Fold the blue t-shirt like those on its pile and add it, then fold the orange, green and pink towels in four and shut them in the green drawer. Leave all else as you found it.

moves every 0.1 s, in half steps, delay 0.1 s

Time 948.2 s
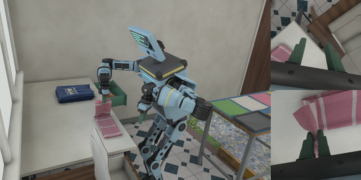C524 R450697640497600506542507409009e447639714 L519670534487599494457489410041e595628503

B500524500
B500529500
B500533500
B500534500
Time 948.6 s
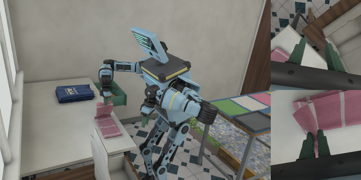C524 R454697630497600506542507409009e451639706 L524670524487599494457489410041e599628495

B500533500
B500531499
B500527499
B500522500
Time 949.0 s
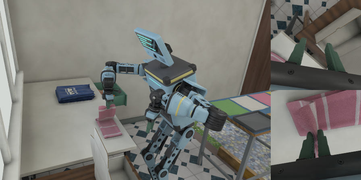C524 R460697617497600506541507409009e457639693 L530671511487599494457489410041e605628482

B500515500
B500508500
hold
hold
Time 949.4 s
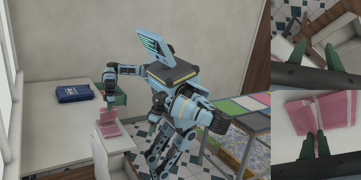C524 R463697612497600506541507409009e460639686 L532671506487599495457489410041e608628475

hold
hold
hold
hold
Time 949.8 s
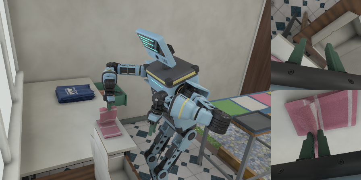C524 R462697612497600506541507409009e460639686 L532670506487599494457489410041e608628475

hold
hold
R502506495504500502500
R505512489505500502500
R507520484509500504500
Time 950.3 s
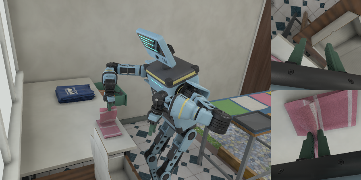C524 R463697611496600508542508409009e460639685 L532670506487599494457489410041e608628475

R509526480513500506500
R510530478513500506500
R508532477513500506500
R510532478514500504500
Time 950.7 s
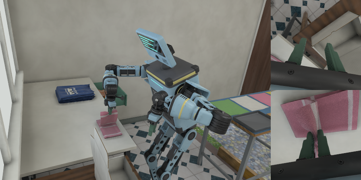C524 R465703607492598516541517410009e459641677 L532670506487599494457489410041e608628475

R510530478513500506500
R509530480511500505500
R509532480511500505500
R509532480511500505500
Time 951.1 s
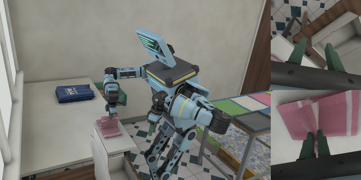C524 R467710603489596525540527412009e459645666 L532670506487599494457489410041e608628475

R509532480511500505500
R508532482511500505500
R508532482511500505500
R508532482513500506500e513510451
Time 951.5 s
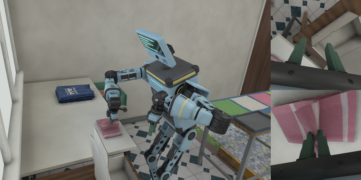C524 R468717598485594532539535415009e461648656 L532670506487599494457489410041e608628475

R510532483515500507500
R507532484516500507500
R507532485516500507500
R506526487515500507500
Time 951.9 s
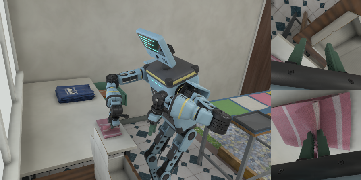C524 R470724595481589542537546419009e465652646 L532671506487599494457489410041e608628475

R505518494511500505500e515500463
R502510496507500503500
hold
hold
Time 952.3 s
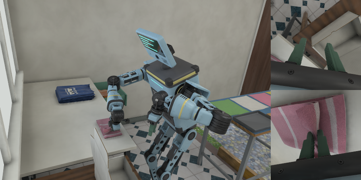C524 R471727593478585548535553423009e468653638 L532670506487599494457489410041e608628475

hold
hold
R500500500498498499507
R501500498498498499511
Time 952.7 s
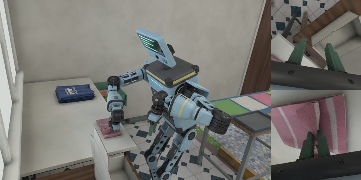C524 R471727593478585548535553423009e468653638 L532670506487599494457489410041e608628475

R502500496496500498500
R503500493495500498513
R503502493495500498500
R504502491495500498509
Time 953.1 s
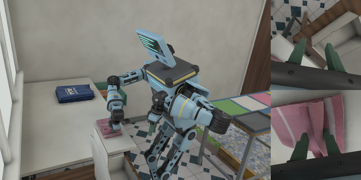C524 R471727592479587545536550421033e468653639 L532670506487599494457489410041e608628475

R508502486491500496500
R511500481485500493504
R514502474480500491500
R519504467477500492500
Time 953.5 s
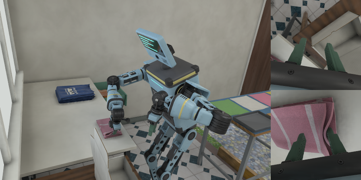C524 R473727589483591538538542417046e467653640 L532670506487599494457489410041e608628475

R522504462479500493500
R522502462484500493504
R519500463485500493500
R518498464487500494508
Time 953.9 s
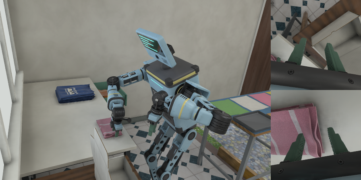C524 R478728581488596525540528413050e467655641 L532670506487599494457489410041e608628475

R511490472489500495500
R501480483491500496505e495486502
R498468490493500497500
R497464497
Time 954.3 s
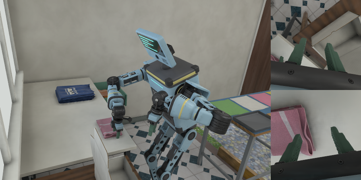C524 R479725576492598517541519411063e467655640 L532671506487599494457489410041e608628475

R498470499498500499500
R499478497498500499500
hold
R500496500500500500503
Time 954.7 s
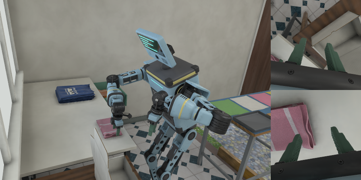C524 R479719575492598516541517410063e466652641 L532670506487599494457489410041e608628475

hold
hold
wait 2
R495506506
R489512515500500500505
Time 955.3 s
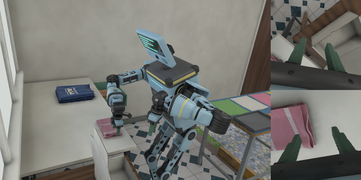C524 R479719575492598516541517411066e466651641 L532670506487599494457489410041e608628475

R482520525
R477526531500500500509
R476530533
R478528534
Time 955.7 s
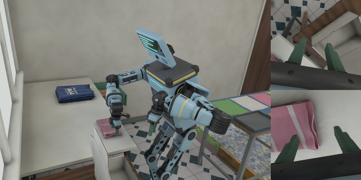C524 R476723580492598516541518410075e465653646 L532670506487599494457489410041e608628475

R481522527
R487516518
R493508510
hold
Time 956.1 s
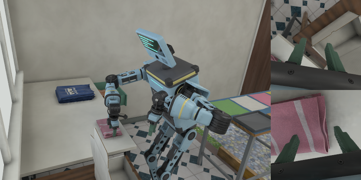C524 R472728586492598516541517410075e463655651 L532670506487599494457489410041e608628475

hold
hold
R500512500e501500498
R502524501e503506497
R502528501e503512497
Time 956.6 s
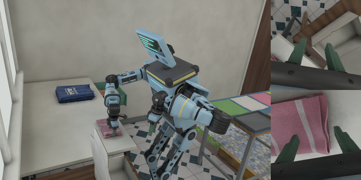C524 R471729586492598516541518411075e463655652 L532670506487599494457489410041e608628475

R500528500e503514497
R500518500
hold
hold
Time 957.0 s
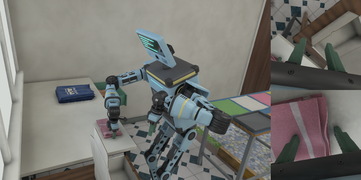C524 R472734586492598516541517410074e464658651 L532670506487599494457489410041e608628475

R500506500501502498503
R500506500500502500503
R500506500500500500500
R501506498500500500497
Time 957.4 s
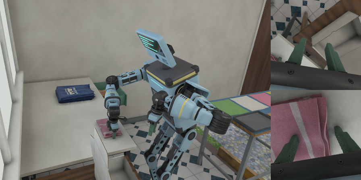C524 R472734586493598516541517410076e464658651 L532670507487599494457489410041e608628475

R500506500502500501491
R498504504
R498504505504500502494
R497504507
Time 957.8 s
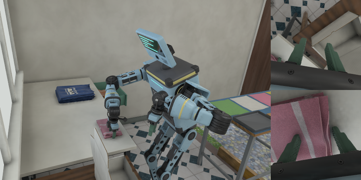C524 R472734587492598517541518410062e464658651 L532671506487599494457489410041e608628475

R497504507504500502493
R496504509505500502500
R497504507505500502494
R495504511505500502500
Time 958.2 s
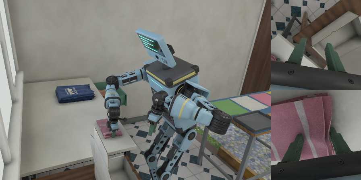C524 R471734588491598520540522411050e464657650 L532670506487599494457489410041e608628475

R496504509505500502497
R496504509
R497504507504500502500
hold
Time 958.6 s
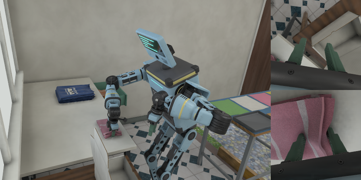C524 R471734588490597522540524412047e464657650 L532670506487599494457489410041e608628475

hold
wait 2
R497504507504502500497
R496504509506502501490
R496504509507500503500
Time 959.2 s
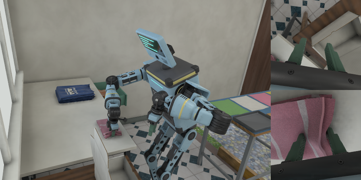C524 R470734589490597523540525412044e464657650 L532670506487599494457489410041e608628475

R497502507507500503492
R495502511509500504500
R496502509511500505493
R497502507511500505500
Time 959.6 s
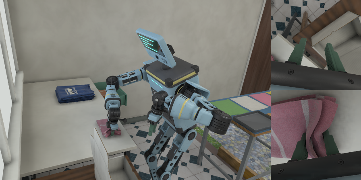C524 R470734591487595528539531413030e465657648 L532670506487599494457489410041e608628475

R498502505507500503500
R498502504504500502500
hold
hold
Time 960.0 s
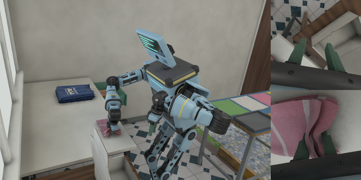C524 R469734591485593533538537415024e466657645 L532670506487599494457489410041e608628475

R499502502500500500490
R499502502500500500490
R499502502500500500494
hold
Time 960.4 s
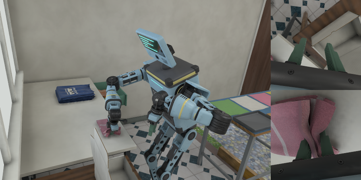C524 R469733591485593533538537415018e466657645 L532670506487599494457489410041e608628475

R498504504500500500491
hold
hold
hold
